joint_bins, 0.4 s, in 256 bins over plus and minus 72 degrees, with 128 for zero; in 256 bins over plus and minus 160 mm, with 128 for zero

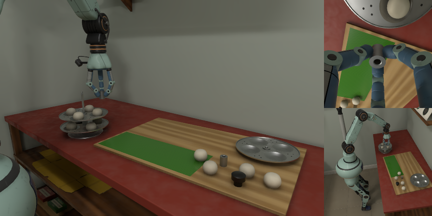R joints -23 26 102 -4 48 31, 454 194 184, 0 -2 -100, 100 -9 0, 16, tips 0 -16 146, 13 8 146, -14 8 146. Torso joints 312. Base. Camera -65 -572 362, 72 64 -26, 66 -75 -1

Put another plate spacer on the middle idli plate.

112 130 116 127 139 144 2 128 128 128 128 128 128 128 128 128 128 128 128 128
